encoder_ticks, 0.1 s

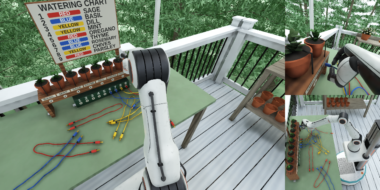R joints 19 31 95 -88 42 126, 736 -364 129, 45 -19 -87, 0 -98 21, 0, tips 24 50 154, 26 83 156, 9 61 98, -14 57 88, -31 57 79. Torso joints 471. Base. Head -33 44. Camera 11 111 721, 61 -39 -69, -54 -84 0
2266,2396,3125,1045,2529,3479,0,24,50,154,26,83,156,9,61,98,-14,57,88,-31,57,79,471,0,0,2048,1676,2548

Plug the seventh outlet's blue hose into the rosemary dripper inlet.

2266,2364,3133,1074,2536,3437,10,24,44,155,24,90,156,9,61,101,-14,57,93,-31,57,81,471,0,0,2048,1676,2548
